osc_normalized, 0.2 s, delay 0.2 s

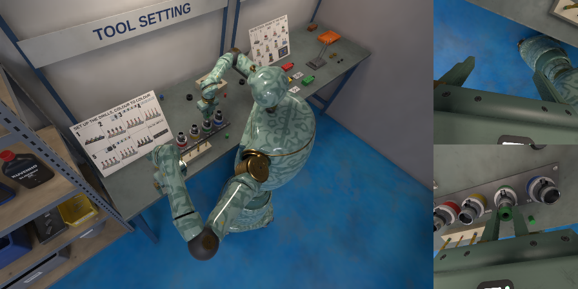R 379 -121 143, 0 -1 -100, -55 -84 0, 24. L 353 354 242, 0 0 -100, -42 -91 0, 110. Base. Camera 120 653 1069, 13 -54 -83, -94 -33 7

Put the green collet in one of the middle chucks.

[-0.003, 0.000, -0.028, 0.000, 0.000, 0.000, 1.00, 0.000, 0.000, 0.000, 0.000, 0.000, 0.000, -1.00, 0.000, 0.000, 0.000]
